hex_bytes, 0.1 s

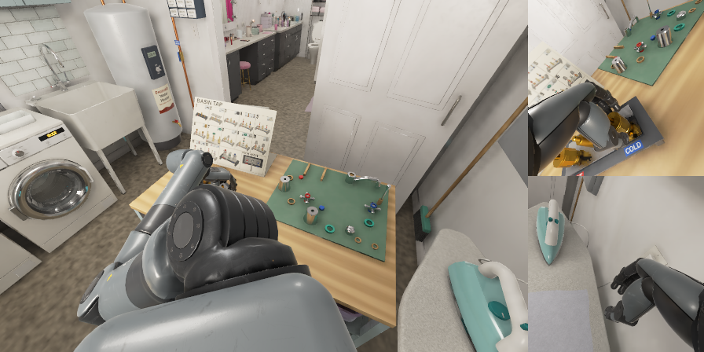R 519 442 -205, 0 100 0, 92 0 40, 34, tips 17 21 123, 26 72 125, 6 72 125, -15 72 121. L -149 582 537, 0 100 -2, -75 -1 -66, 43, tips 17 -17 123, 26 -76 124, 6 -76 125, -13 -40 66. Base. Head 77 43. Camera 1550, 0 68 74, 100 0 0

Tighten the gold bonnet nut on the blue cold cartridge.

800800800800800800A3E8008008008008008008008008008008008008057F58008007FD56F8E5800800800800800800800800800800800800800800800800800
